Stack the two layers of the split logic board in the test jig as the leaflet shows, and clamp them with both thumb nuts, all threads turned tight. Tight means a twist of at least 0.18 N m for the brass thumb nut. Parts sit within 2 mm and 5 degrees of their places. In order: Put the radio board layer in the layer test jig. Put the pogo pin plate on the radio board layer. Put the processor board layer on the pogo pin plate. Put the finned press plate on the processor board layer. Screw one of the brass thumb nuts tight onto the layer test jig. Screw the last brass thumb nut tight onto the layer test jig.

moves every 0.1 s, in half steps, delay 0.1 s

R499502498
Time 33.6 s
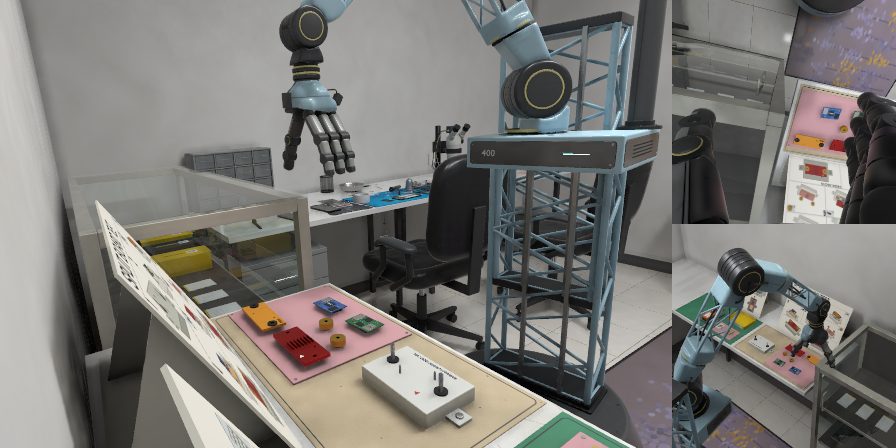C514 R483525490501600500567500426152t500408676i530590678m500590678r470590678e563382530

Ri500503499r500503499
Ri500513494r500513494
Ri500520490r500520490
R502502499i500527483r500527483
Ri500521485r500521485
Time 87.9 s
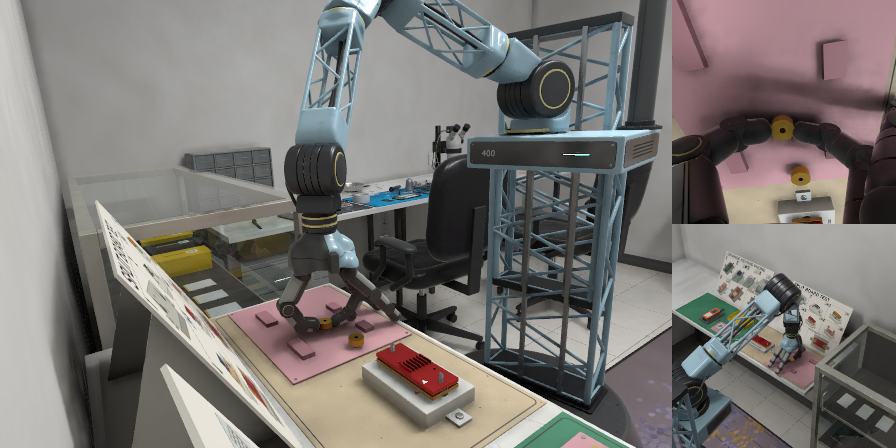C514 R488591421500600500593500536020t500475657i530615665m500519659r470619662e519433490

R502482499i500495503r500491506
R502474499i500495503r500492505
R500468500i500493504r500492505
R500470500i500492505m500491496r500492505
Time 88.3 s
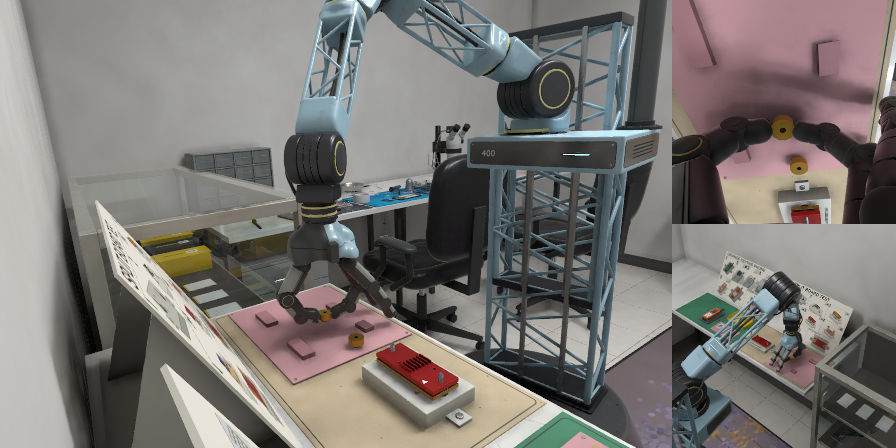C514 R488586421500600500593500536020t500476657i530609669m500519660r470609669e521430491

R499482498i500493504r500492505
Ri500495503r500493503
hold
Ri500497501r500497501
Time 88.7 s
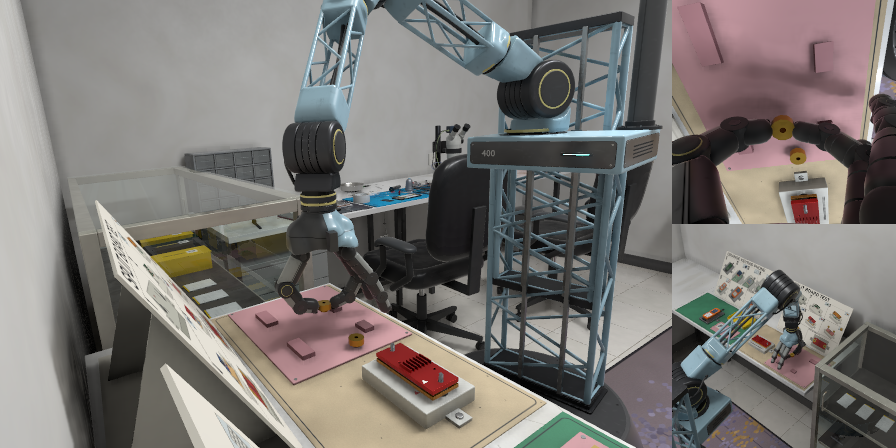C514 R488582421500600500593500536020t500476657i530600674m500519660r470599674e522428493

Ri500499500r500496502
R502496499i500499500
R501488498i500497501
R506476492500498500500
R512470484500496500500
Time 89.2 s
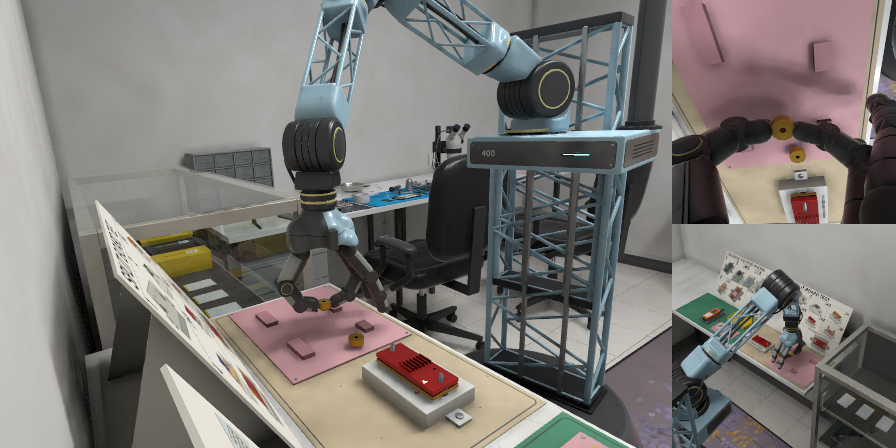C514 R488581421500600500593500536020t500476657i530598675m500519660r470595676e522427493

R524470466500492500500
R537476448500488500500
R547488431502482499500
R553496423502476499500
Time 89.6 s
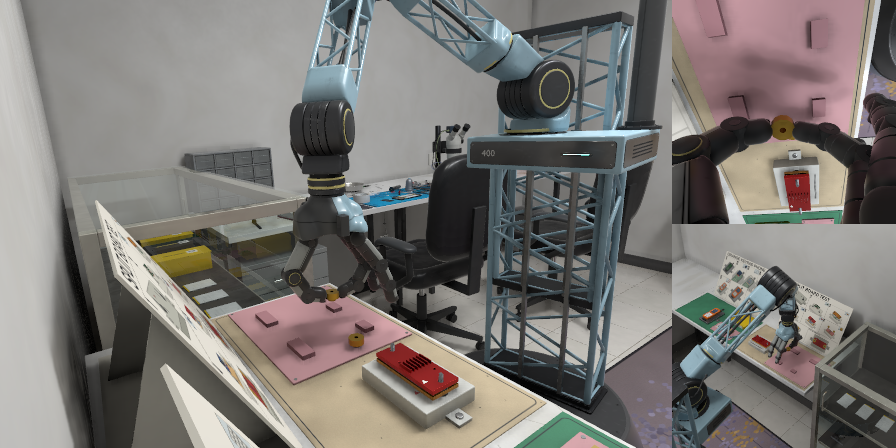C514 R493574414500600500591500541020t500476657i530596676m500519660r470595676e525424491

R558502419500472500500
R558502419500470500500
R558502417500472500500
R556504418498472501500
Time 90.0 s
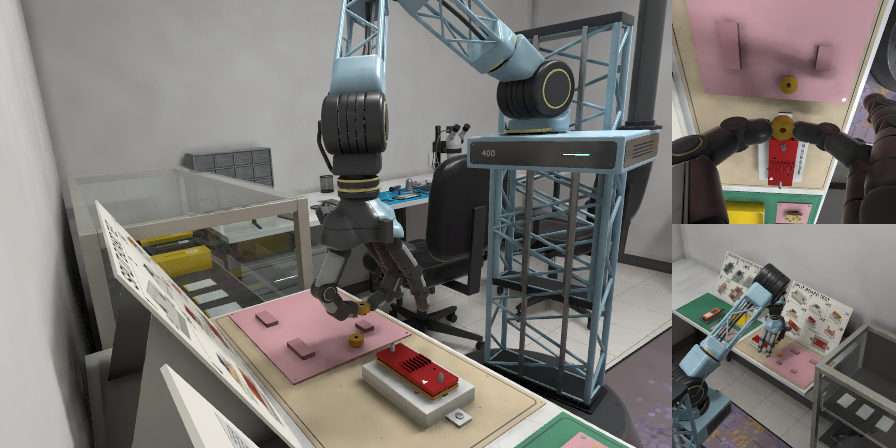C514 R506573397500600500581500559020t500476657i530596676m500519660r470595676e528427480

R556502420498472501500
R557500422500474500500
R552504427500480500500
R544508436498486501500
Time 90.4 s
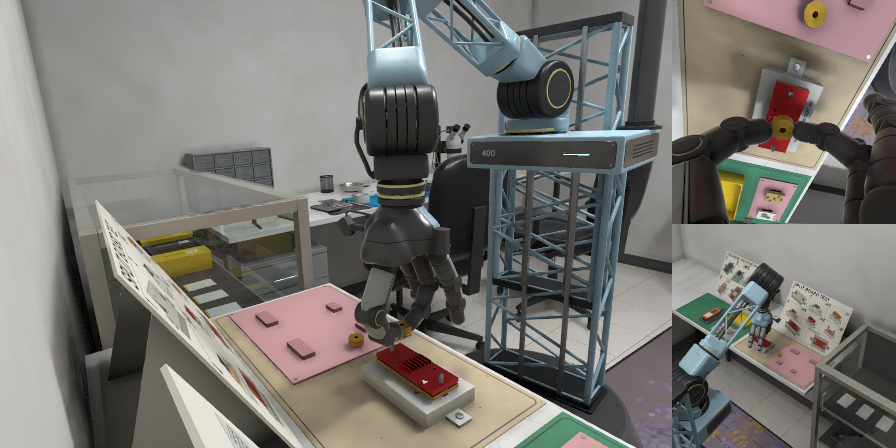C514 R518573380500600500567500574020t500476657i530596676m500519660r470595676e531432469

R533514453498492501500
R522520469
R512522484500498500500
R505518495
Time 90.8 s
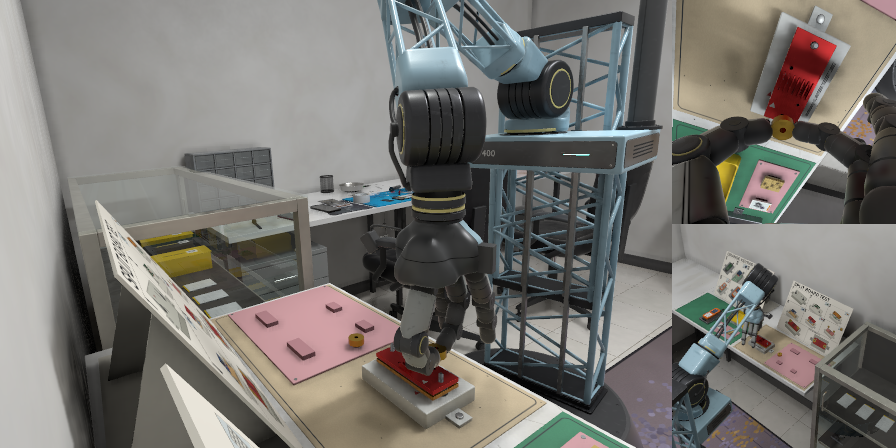C514 R525576369500600500562500579020t500476657i530596676m500519660r470595676e534436461

hold
hold
hold
R500506500t500505499i500499501m500490495
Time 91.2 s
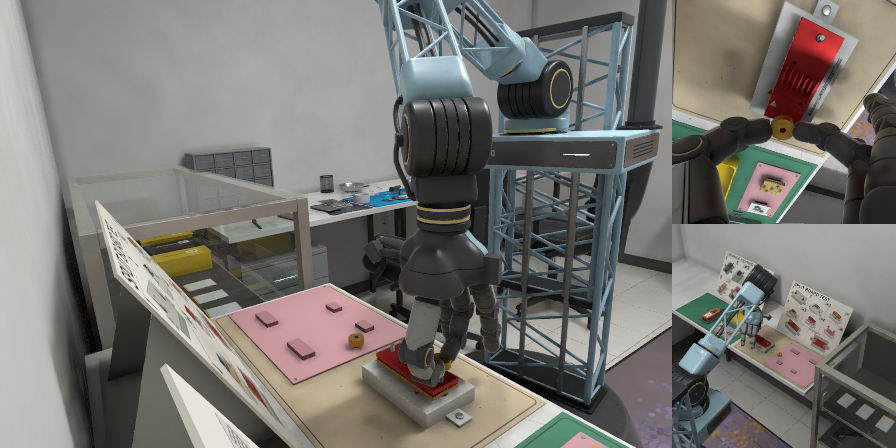C514 R526578368500600500561500579020t500476657i530596676m500519660r470595676e534438459

R500510500
R500510500
R499508498
R500508500
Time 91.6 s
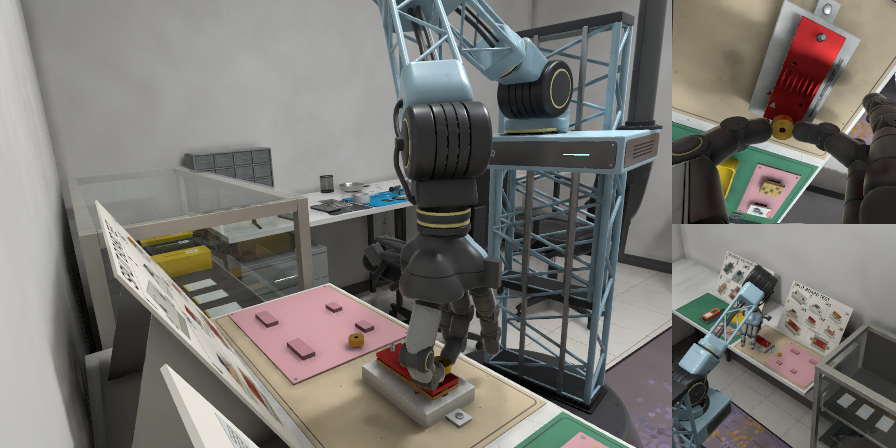C514 R526579368500600500561500579020t500475658i530595677m500518660r470595676e534438459

R500510500
R500512500
R500510500
R500506500
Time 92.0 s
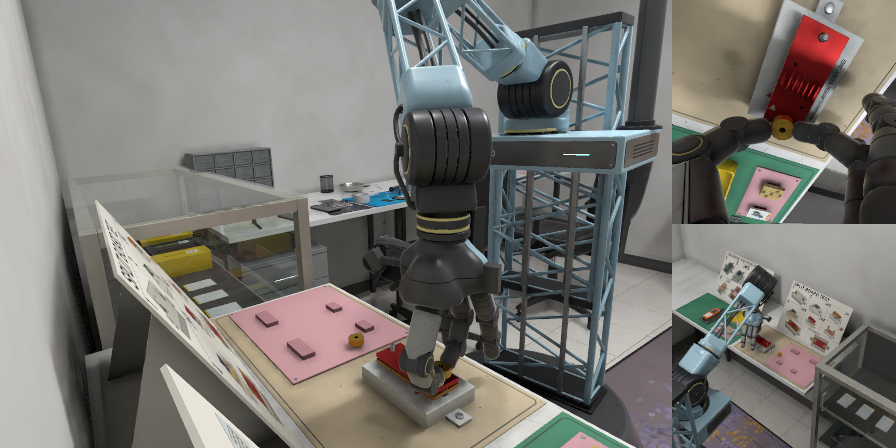C514 R526581368500600500561500579020t500475658i530595677m500518659r470595676e534440458

hold
hold
R499504498500524500500
R498504499500552500500
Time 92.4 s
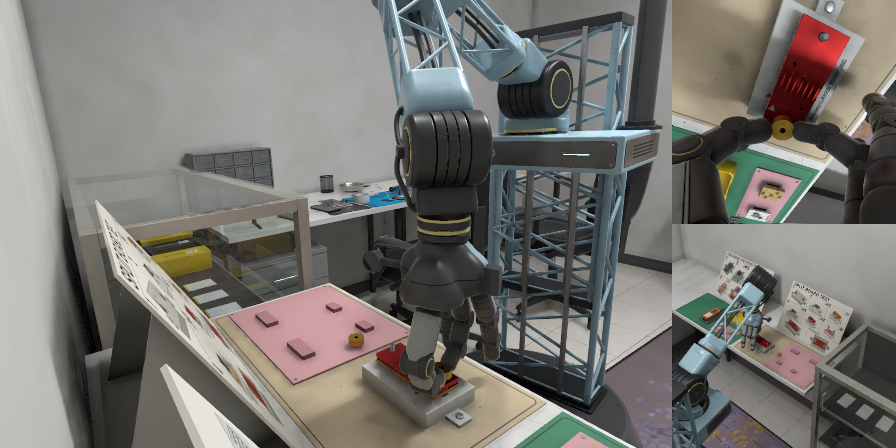C514 R526581368500600500563500578019t500476658i530595677m500518659r470595676e534440458

R497502497500574500500
R498502499500588500500
R498502499500592500500
R496502499500594500500
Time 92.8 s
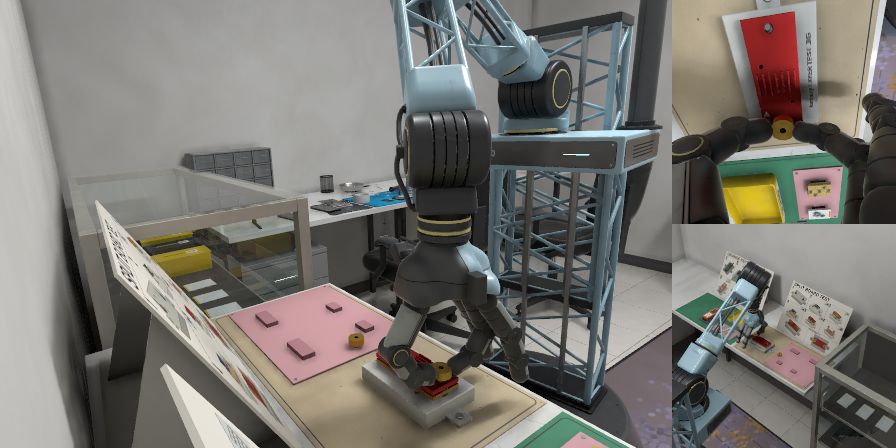C514 R526581368500600500595500530019t500476658i530595677m500519659r470595676e539436455

R496502499499596498500e528486480
R496502499499596498500
R498502501500592500500
R498502501500578500500
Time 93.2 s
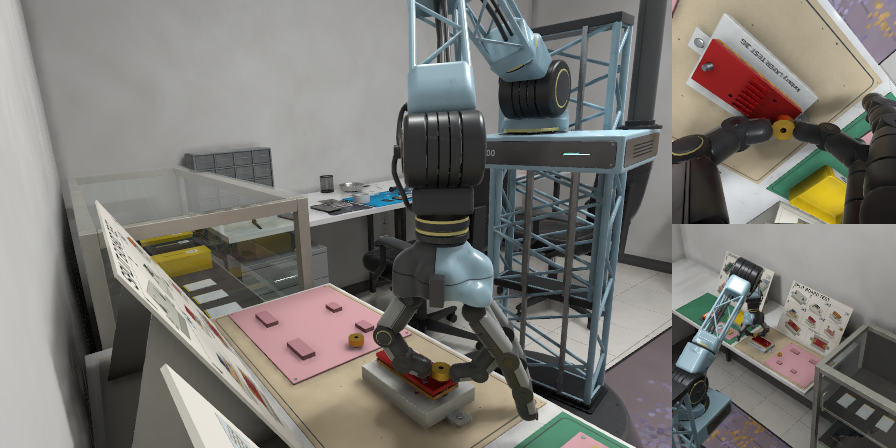C514 R526582368500600500591500459019t500476658i530595677m500519660r470595676e546432450

R498502501500556500500
R498502501500528500500
R498502501500508500500
hold
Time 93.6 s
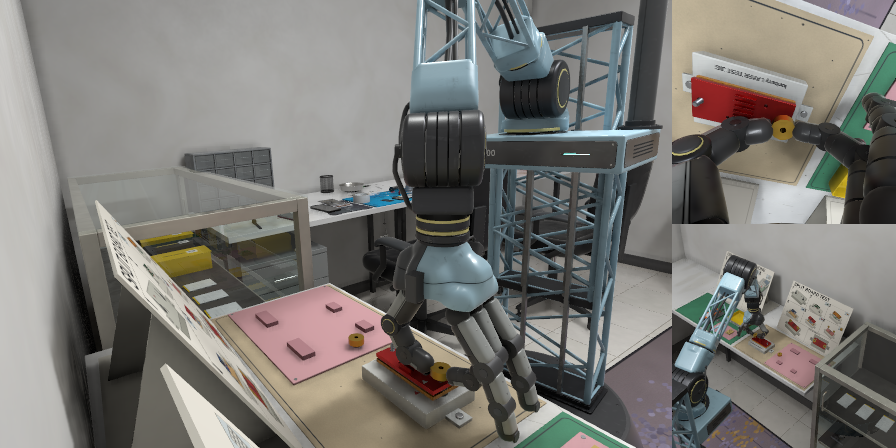C514 R526582368500600500572500430019t500476658i530595677m500519660r470595676e551430446

hold
R498502501500524500500
R499502502499550498500
R501502502499572498500
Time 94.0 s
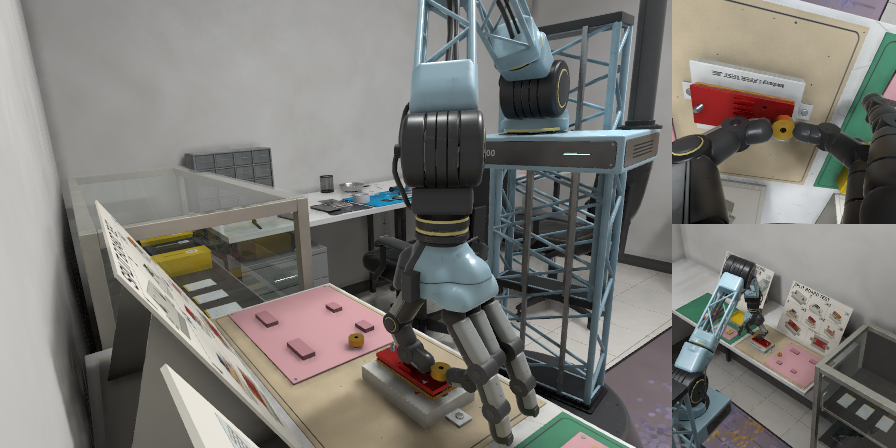C514 R526582368500600500562500422019t500476658i530595677m500519660r470595676e552430446

R499502502500588500500
R501502502500596500500
R501502502499596498500
R501502502499596498500
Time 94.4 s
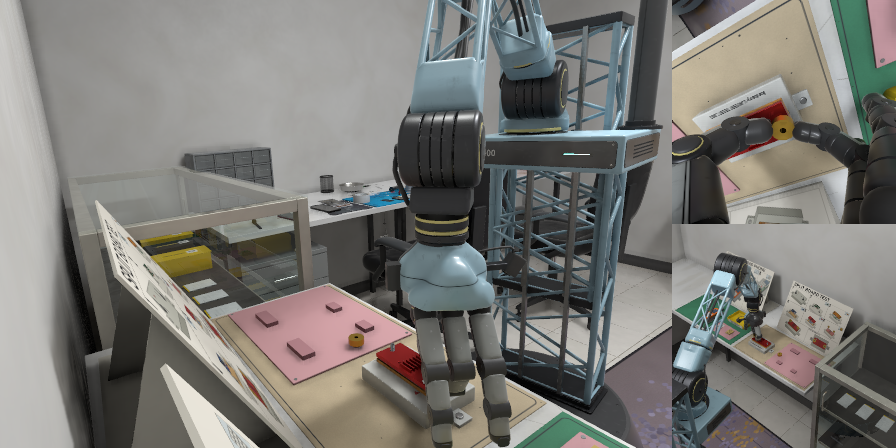C514 R525582368500600500500500400019t500476658i530595677m500519660r470595676e559428441

R501502502500596500500
R502502501500596500500
R502502501500596500500
R502502501500596500500
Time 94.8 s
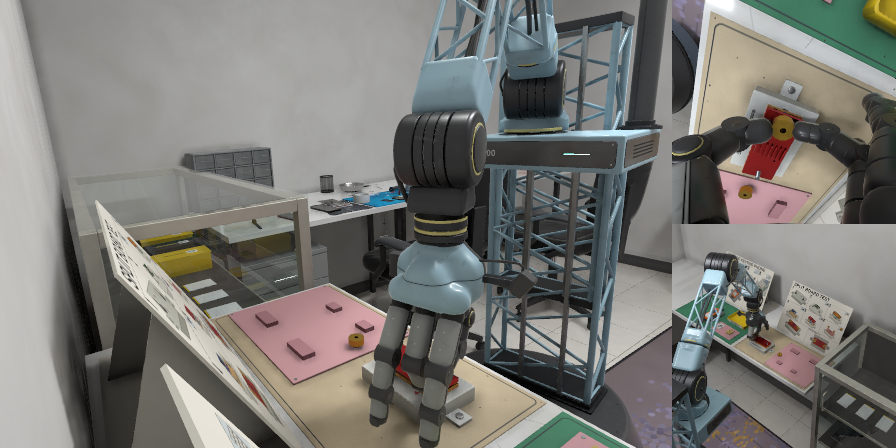C514 R525582368500600500432500426019t500476658i530595677m500519660r470595676e568428436

R502502499500592500500
R502502499499578498500
R502502499500560500500t500504498m500493496
R502502499500534500500t500501499m500497499
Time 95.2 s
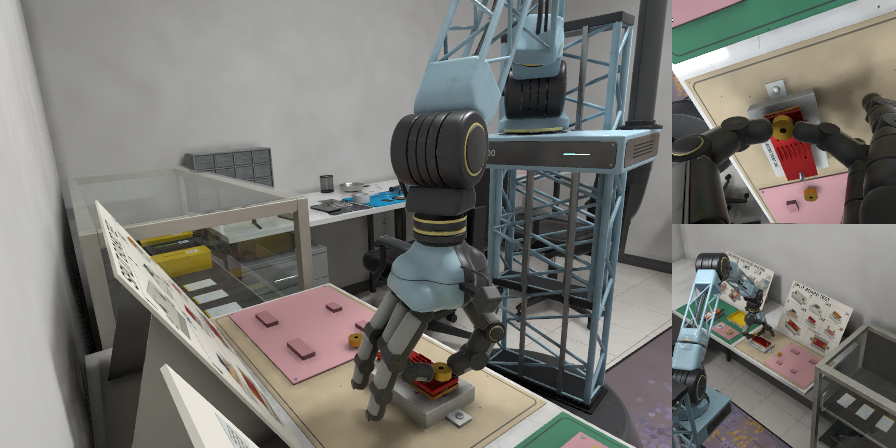C514 R525582369501600500402501482019t500476658i530595677m500519660r470595676e576429431

R502502499500508500500t500499500m500500501
R502502499500478500500m500501500
R502502499501450502500t500499500
R500502500501424502500t500499500m500500499
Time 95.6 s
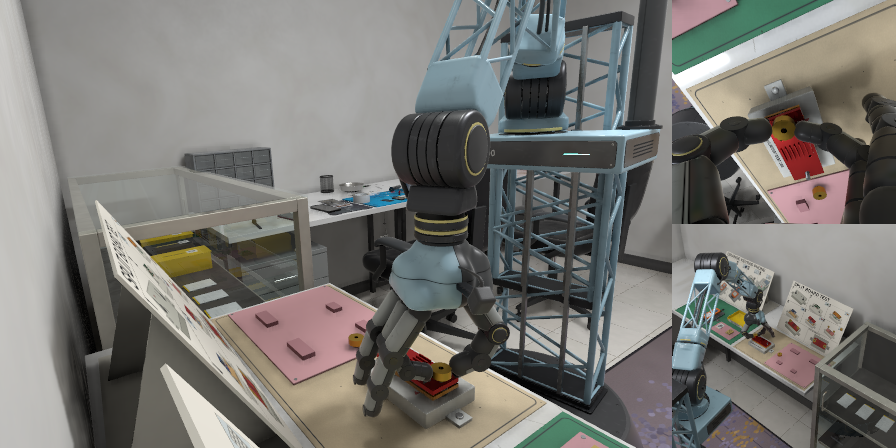C514 R526582369500600500402500480023t500475658i530595677m500521660r470595676e577429430

R499502498500406500500t500496500m500502499
R498500499500398500500t500495500i500510495m500505499r500510495
R500500500500398500500t500496500i500517491m500505499r500518490
R500502500500398500500t500499500i500521487m500503500r500519489
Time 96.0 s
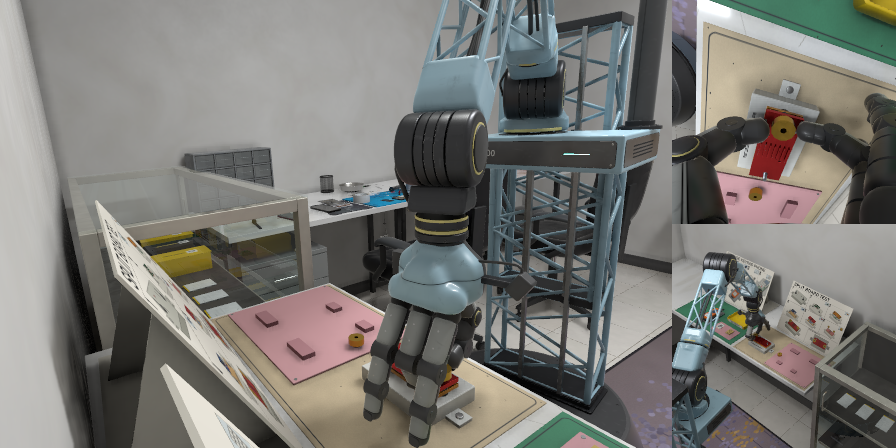C514 R526581368500600500439500421030t500472658i530600674m500525659r470600674e569428435

R498504501500398500500i500517488r500516489
R498502501500398500500i500512490r500513490
R500502500501398502500i500508493
R500502500501400502500r500505495
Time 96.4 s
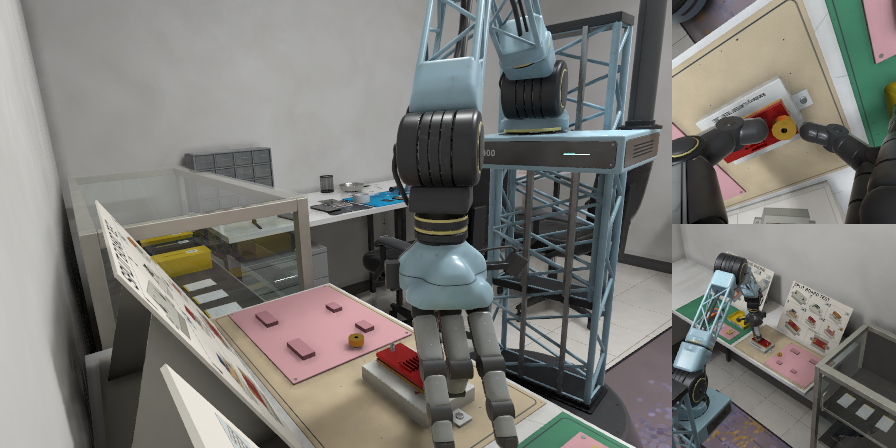C514 R525581368500600500513500401032t500471658i530620661m500527660r470621660e560428441

R499504498500400500500
R499502498500400500500r500502498
R500502500502402499500i500501499
R502502499502404499500
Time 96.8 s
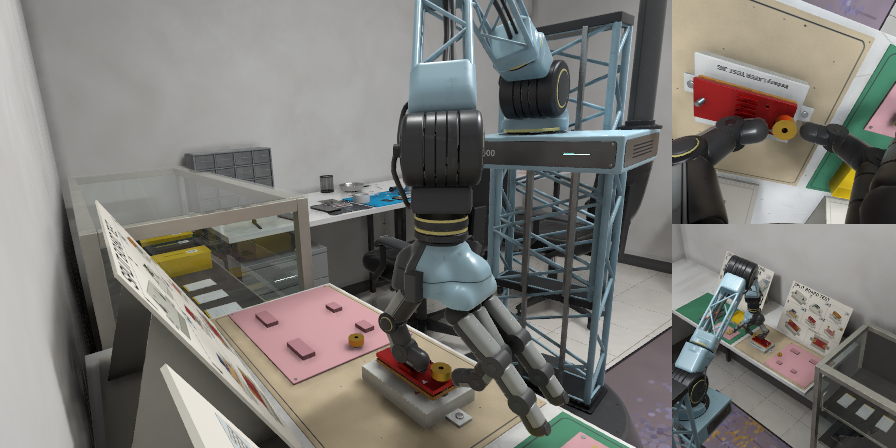C514 R525581368500600500579500439032t500471658i530624658m500527660r470624657e550430447

R500504500500404500500
R500504500500406500500
R502502499500408500500
R502504499500408500500t500504500m500497500
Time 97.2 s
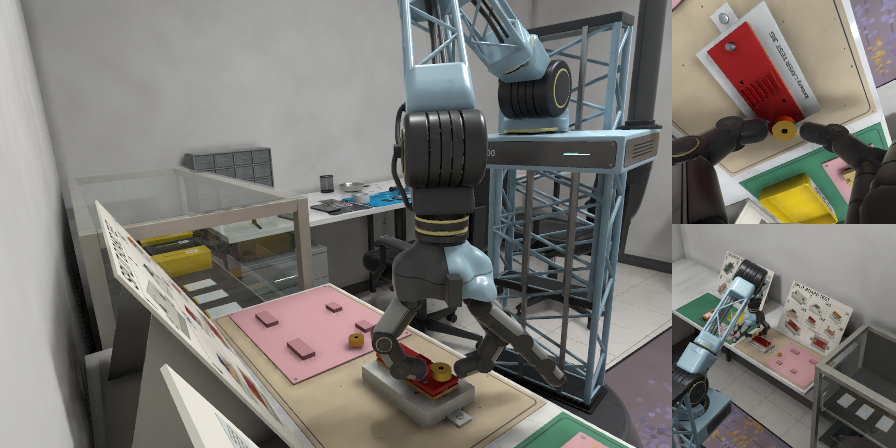C514 R526581368500600501600500507032t500471658i530624657m500527660r470625656e542434452

R502504499500408500500t500505500m500496500
R500502500500414500500m500496500
R500504500500430500500t500503500m500496500
R502504499500452500500t500503500m500496500
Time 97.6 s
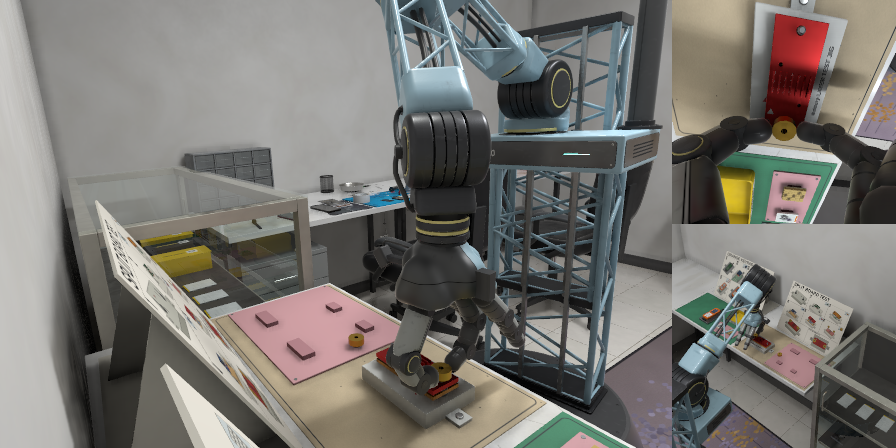C514 R526581368500600500573500568024t500476658i530624657m500523660r470625656e535439457

R502504499500478500500m500496500
Rt500499500m500499500
R500502500500500500500t500501498i500497503m500496498r500496503
Rt500503497i500493506m500493496r500493506
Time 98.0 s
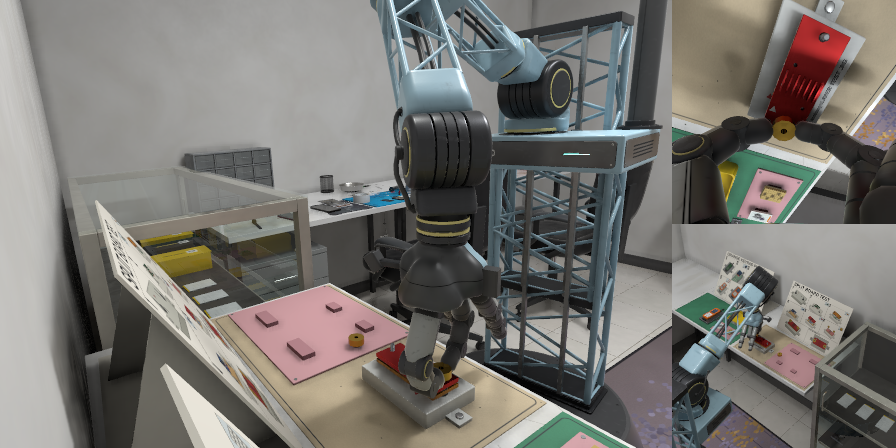C514 R526582368500600500562500579022t500476658i530624657m500521660r470625656e533440458

Rt500505497i500493506m500492496r500493506
R499502498500512500500t500506498i500492506m500491497r500492506
R499502498500534500500i500492506r500492506
R499502498498558501500i500492506r500492505
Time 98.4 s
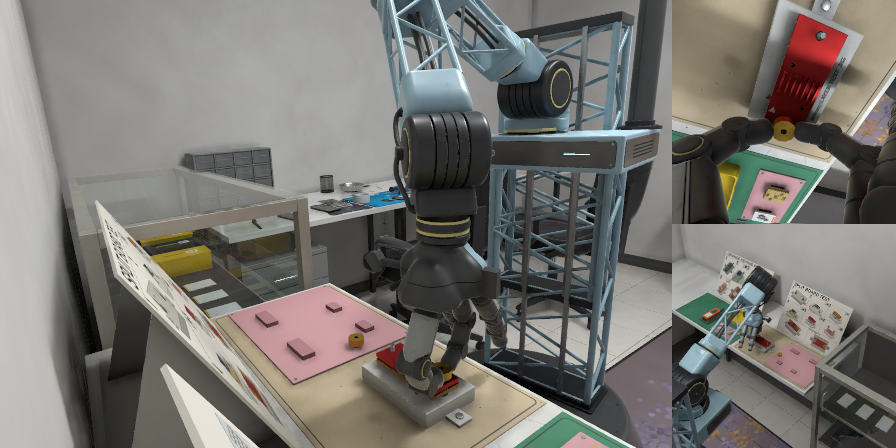C514 R526582368500600500567500574019t500477657i530616664m500520659r470616664e533440458

R499502498498578501500i500492505m500491496r500492505
R498500501500590500500i500492505r500492505
R498502501499594498500i500492505r500492505
R498502501500594500500i500492505r500492504
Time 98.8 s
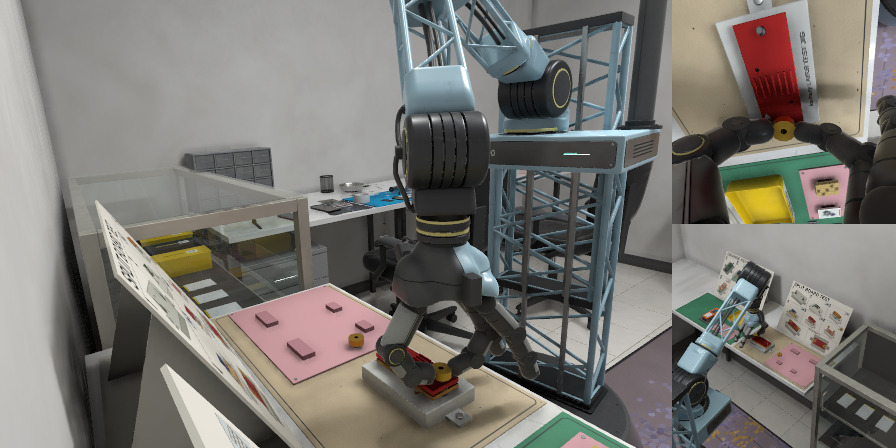C514 R526582368500600500597500522019t500478657i530606671m500520659r470606670e539436454

R498502501500596500500i500494503r500492504
R498502501500596500500i500497501r500493504
R498502501499596498500
R498502501499598498500i500497501r500497502
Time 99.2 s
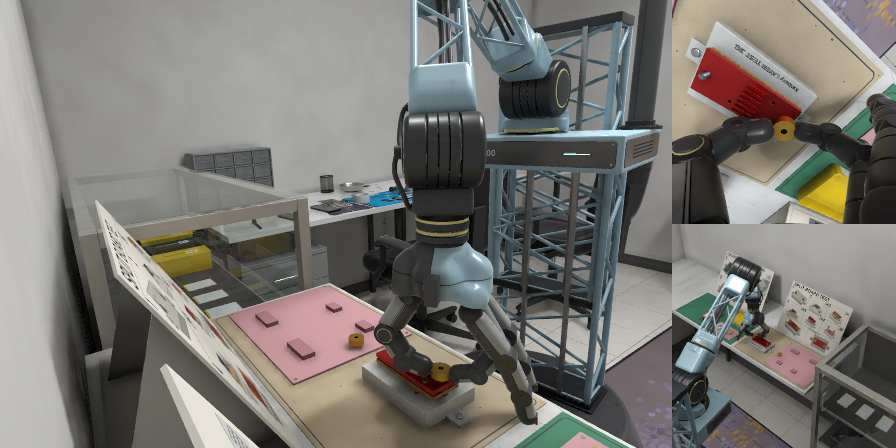C514 R526582368500600500587500451019t500478657i530599675m500520659r470597675e547432449

R498502501500598500500
R498502501502598499500i500496502
R498502501500598500500
R501502502500600500500
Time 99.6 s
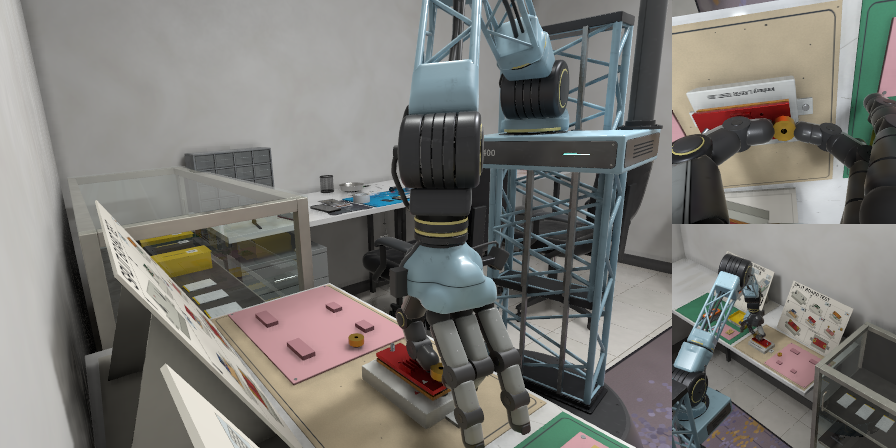C514 R525582368500600500530500405019t500478657i530596676m500520659r470595676e555430443

R501502502500602500500
R500502500499602498500
R500502500499602498500
R500502500500602500500
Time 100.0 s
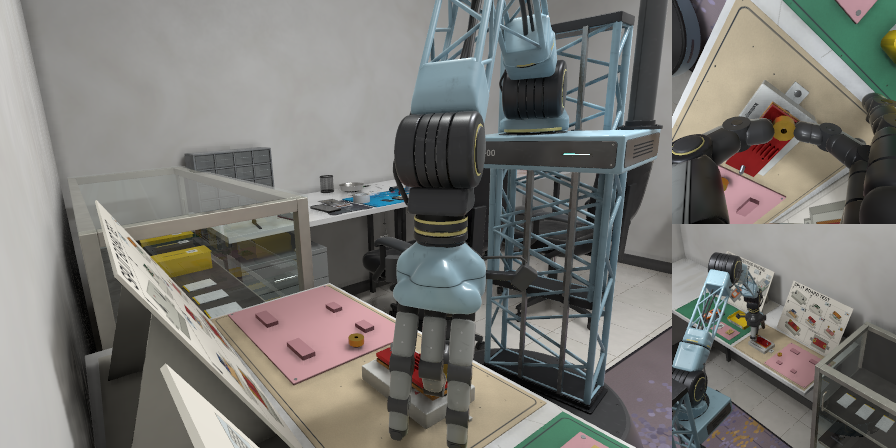C514 R525582368500600500454500411019t500478657i530594677m500520659r470595676e565428438

R500502500500602500500
R500502500500602500500
R500502500500588500500
R502502499500570500500t500504498m500492496
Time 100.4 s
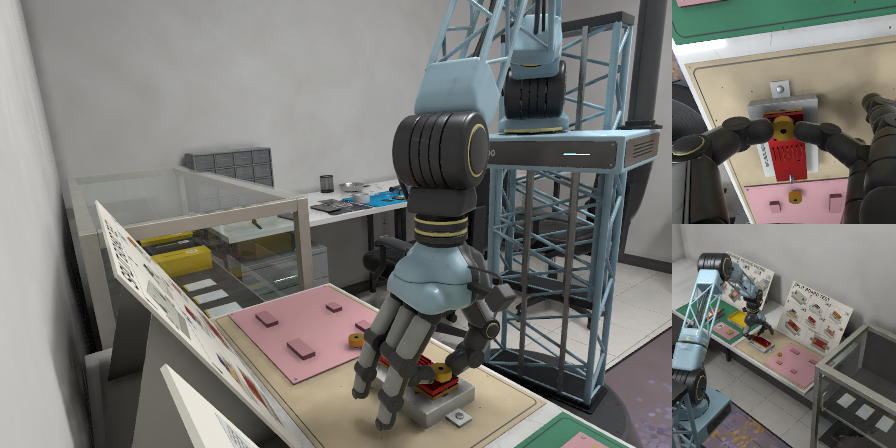C514 R526582369500600500405500469019t500477657i530594677m500520659r470595676e574428432

R500502500500542500500t500502499m500496498
R500502500500516500500t500499500m500499500
R500500500500486500500m500501500
R500500500500458500500t500499500m500501500
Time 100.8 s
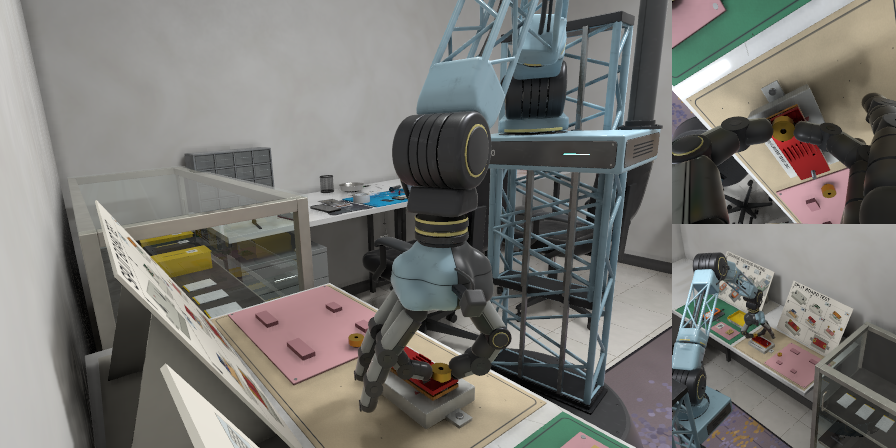C514 R526582369500600500400500494021t500476658i530594677m500520660r470595676e579429429

R500500500500432500500m500501500
R498500501500410500500t500498500m500502500
R498502501500398500500t500495500i500506497m500505499r500505497
R500502500500396500500t500495500i500517491m500505499r500517491
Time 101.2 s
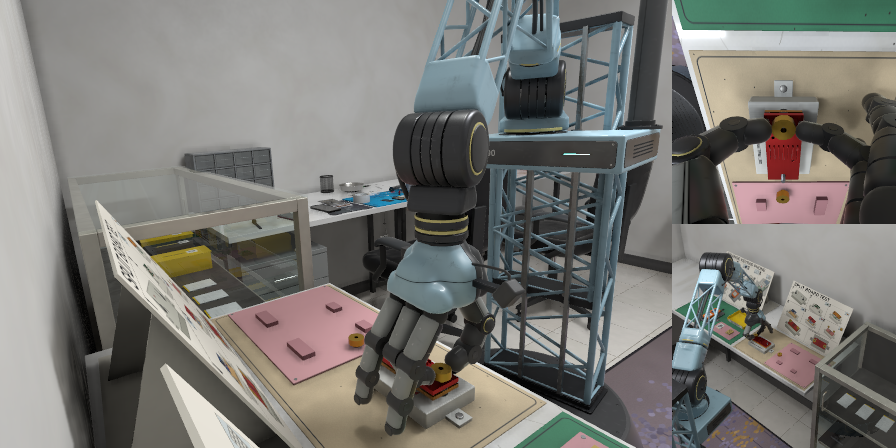C514 R526581369500600500419500441025t500475658i530595677m500523660r470595676e573428433

R499502498501398502500i500520488m500503500r500519488
R499502498501398502500t500499500i500519487r500516490
R500502500502398499500i500514490m500500501r500514490
R500502500502398499500i500509492r500510492
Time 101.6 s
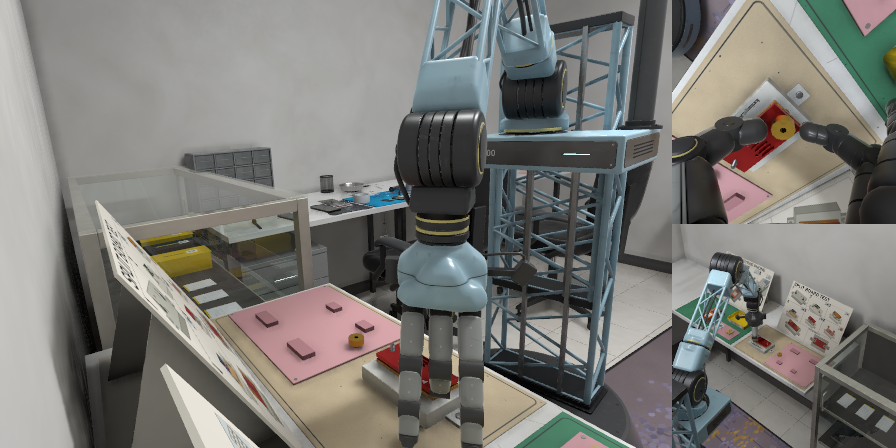C514 R525581368499600500486500401033t500471657i530617663m500527660r470616664e563428439

R500502500500398500500i500505496r500506495
R500504500500400500500i500503497r500503497
R499504498500402500500r500502498
R499502498500404500500
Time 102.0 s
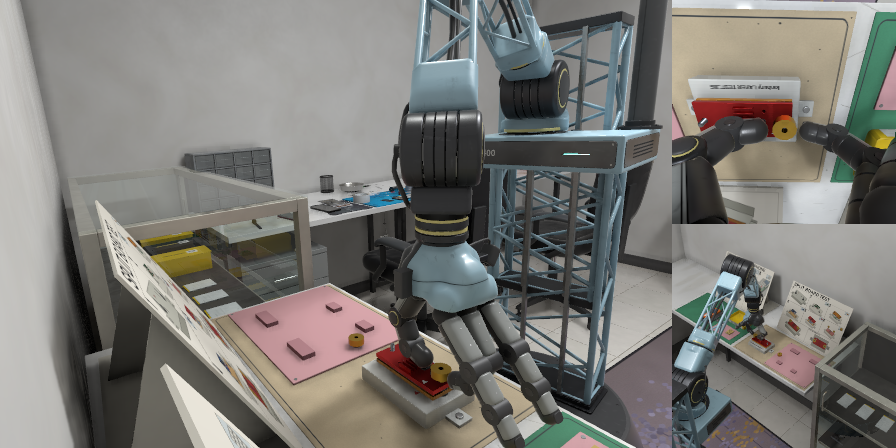C514 R525582368500600500559500420032t500471657i530624658m500527660r470624658e554430445

R502502499500404500500
R502502499500404500500
R500504500500404500500
R500502500500404500500
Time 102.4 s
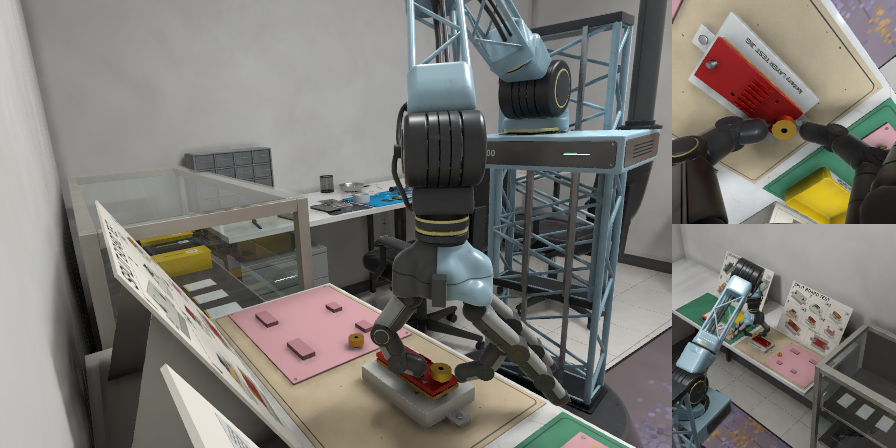C514 R526581368500600500598500481032t500471657i530624657m500527660r470624657e545433450

R502502499500406500500t500502500m500497500
R502504499500408500500t500505500m500495500
R502504499500410500500m500495500
R502506499500422500500t500504500m500495500
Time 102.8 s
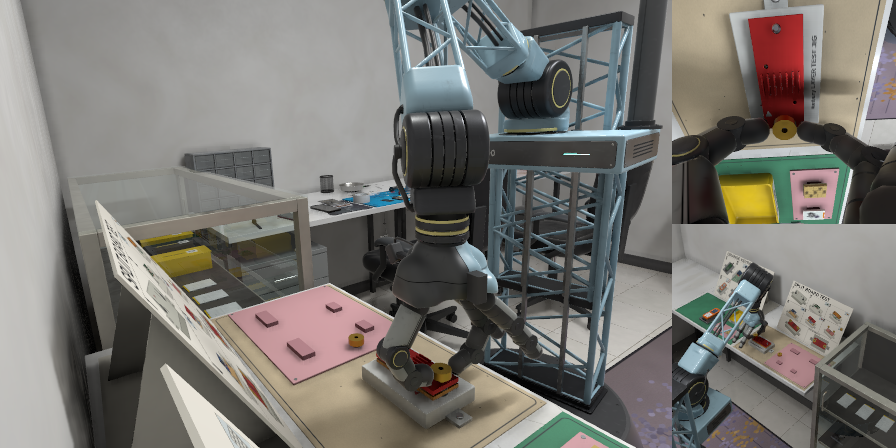C514 R526581368500600500586500551027t500474657i530624657m500523660r470624657e537437456

R500504500500440500500m500500499
R500504500500468500500t500503500m500501500
Rt500503500
Rt500499500
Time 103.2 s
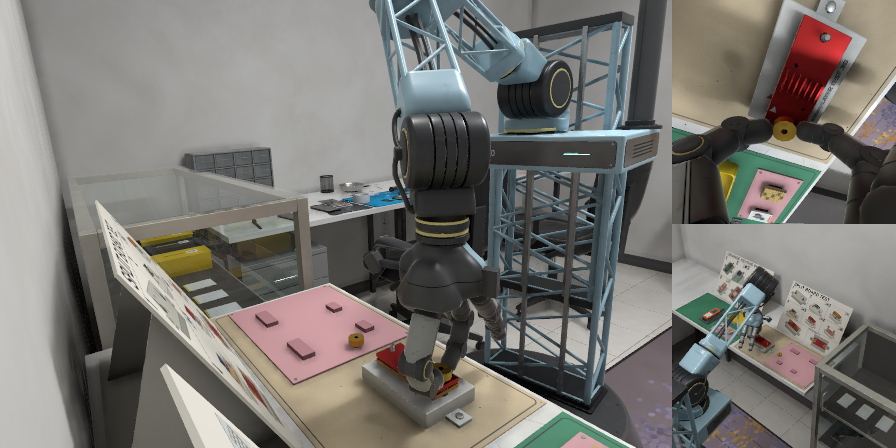C514 R526582368500600500562500579023t500477658i530624657m500523660r470624657e533441459

Rt500500499i500499502m500496498r500498502
R500502500500504500500t500503498i500495504m500492497r500494505
R500502500500524500500t500505498i500493506m500490496r500493506
R500502500500550500500t500505498i500492506r500492506
R499502498500572500500t500505498i500492506r500492506
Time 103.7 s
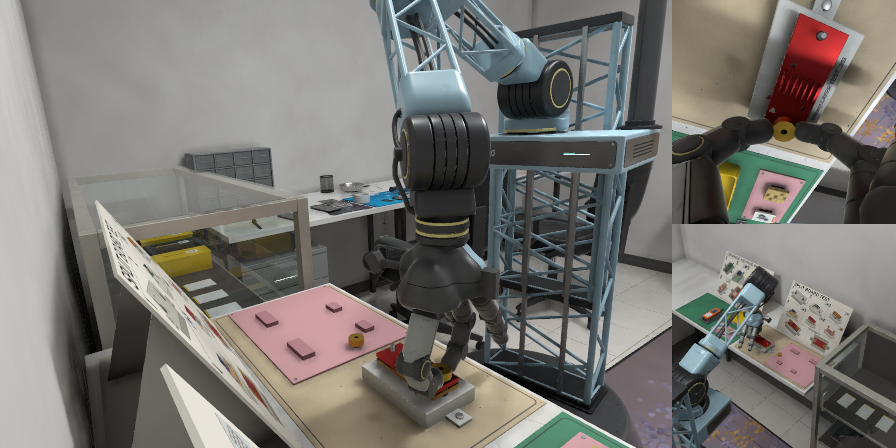C514 R526582368500600500568500574020t500477657i530620660m500520659r470620661e533440458

R499500498500586500500t500506498i500492506m500492497r500492506
R499500498500592500500i500492505r500492505
R500502500500594500500i500492505r500492505
R500502500500594500500i500492505m500491496r500492505
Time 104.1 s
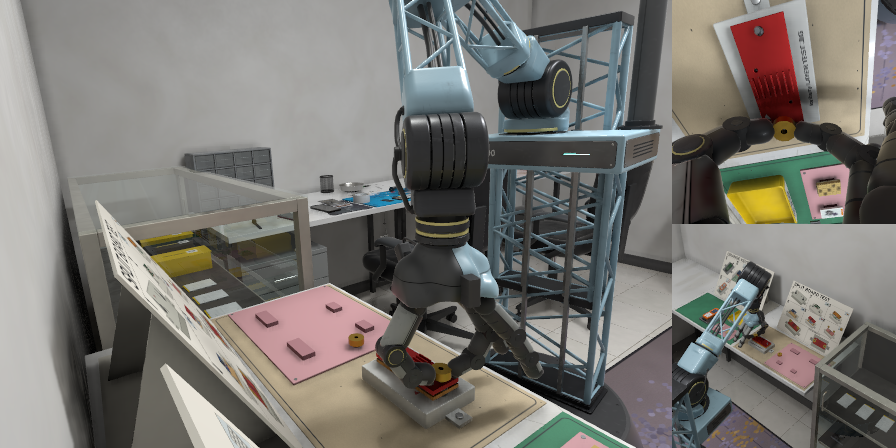C514 R526582368500600500598500521019t500478657i530611668m500520660r470610668e540436454

R500502500500596500500i500492505r500492505
R500502500500596500500i500492504r500492504
R500500500500596500500i500492504r500494503
R498502501500598500500i500494503r500495502
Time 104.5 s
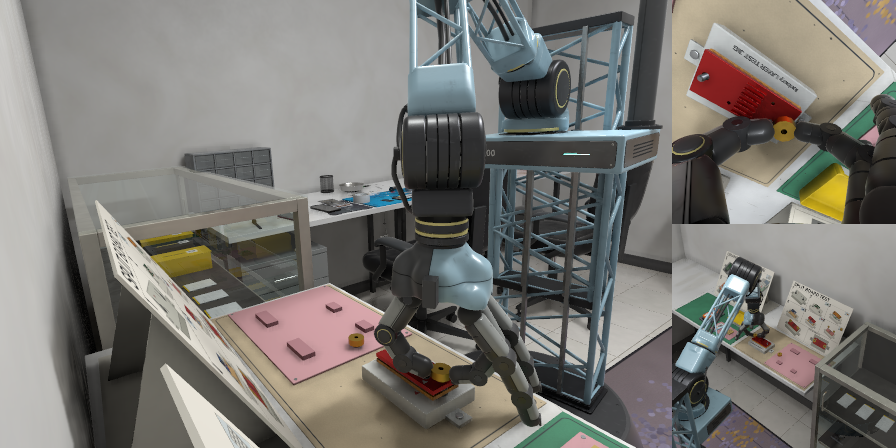C514 R526582368500600500586500450019t500478657i530601673m500520659r470600674e548432448

R500502500500598500500
R501500502500598500500
R501502502499600498500
R501502502499600498500
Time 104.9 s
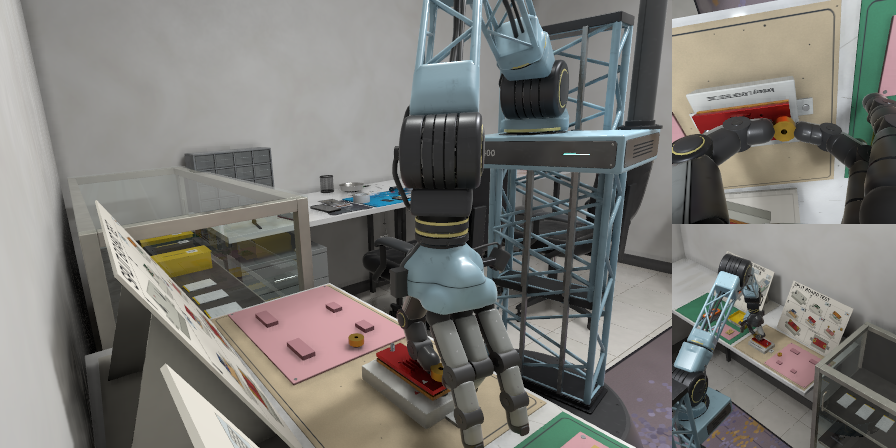C514 R526582368500600500528500404019t500478657i530595676m500520660r470596676e557429443

R501502502500600500500
R501502502500602500500
R501502502500602500500
R501502502500602500500
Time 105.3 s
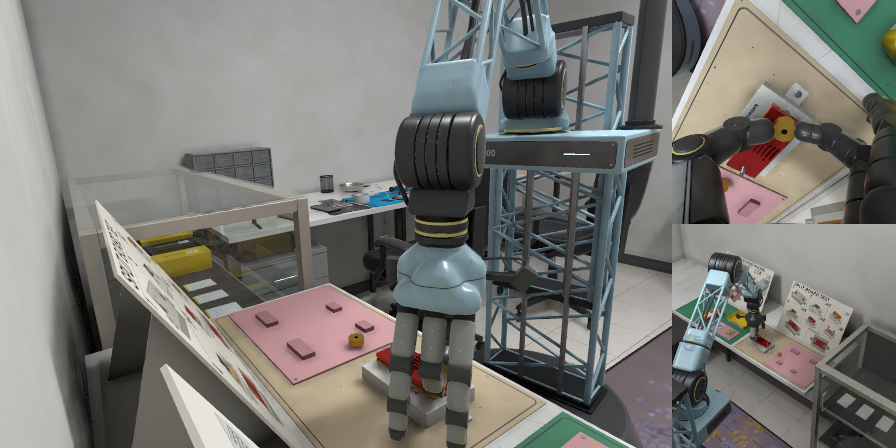C514 R526582369500600500453500412019t500478657i530595676m500520660r470595676e566428437

R502502499500602500500
R502502499500596500500
R502502499500578500500
R502502499500554500500t500503499m500494498
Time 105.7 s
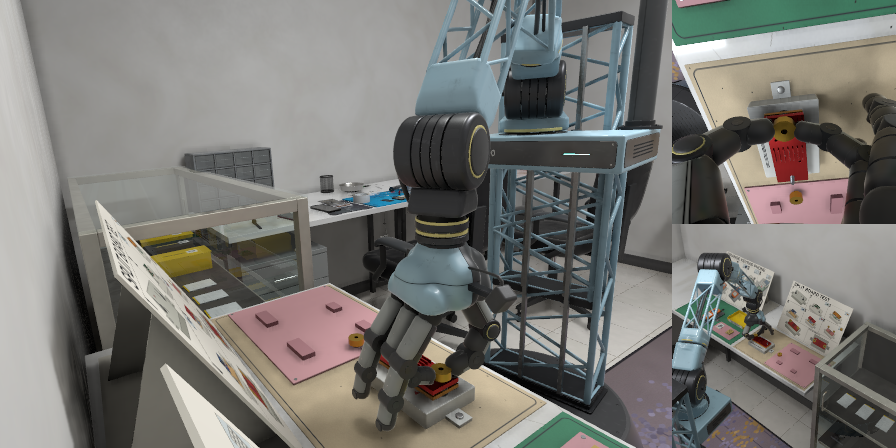C514 R526582369500600500405500470019t500478657i530595676m500520660r470595676e575429431

R500500500500526500500t500501500m500499500
R500500500500498500500t500499500m500501500
R500500500500468500500
R500500500500442500500t500499499m500500499
